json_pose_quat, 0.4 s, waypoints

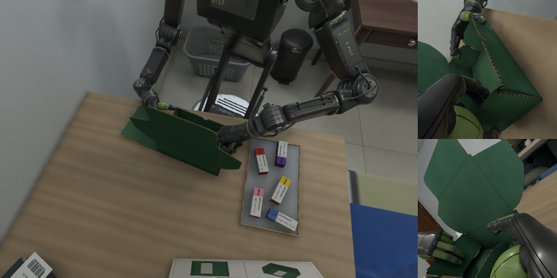R 432 -32 73, -13 98 -12, 96 16 23, 96, tips 16 -9 123, 24 106 124, 6 106 125, -9 40 66, -21 39 60. L 443 172 52, 38 2 -93, -13 99 -3, 37, tips 15 -25 124, 24 -78 125, 7 -75 125, -10 -41 63, -22 -39 57. Base. Camera 778 271 798, -41 -20 -89, -48 88 2
{"right": {"position": [0.432, -0.032, 0.073], "rotation": [0.444, -0.423, -0.617, -0.494], "gripper": 0.096, "thumb": [0.016, -0.009, 0.123], "index": [0.024, 0.106, 0.124], "middle": [0.006, 0.106, 0.125], "ring": [-0.009, 0.040, 0.066], "little": [-0.021, 0.039, 0.060]}, "left": {"position": [0.443, 0.172, 0.052], "rotation": [0.192, -0.068, 0.979, -0.001], "gripper": 0.037, "thumb": [0.015, -0.025, 0.124], "index": [0.024, -0.078, 0.125], "middle": [0.007, -0.075, 0.125], "ring": [-0.010, -0.041, 0.063], "little": [-0.022, -0.039, 0.057]}, "base": [0.000, 0.000, 0.000]}

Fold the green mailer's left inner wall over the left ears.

{"right": {"position": [0.430, -0.033, 0.061], "rotation": [0.465, -0.437, -0.601, -0.482], "thumb": [0.015, -0.008, 0.123], "index": [0.023, 0.105, 0.125], "middle": [-0.005, 0.101, 0.126], "ring": [-0.010, 0.041, 0.066], "little": [-0.022, 0.039, 0.060]}, "left": {"position": [0.444, 0.175, 0.050], "rotation": [0.191, -0.070, 0.979, 0.000], "gripper": 0.018, "thumb": [0.015, -0.027, 0.124], "index": [0.023, -0.071, 0.125], "middle": [0.007, -0.071, 0.125], "little": [-0.021, -0.039, 0.057]}}
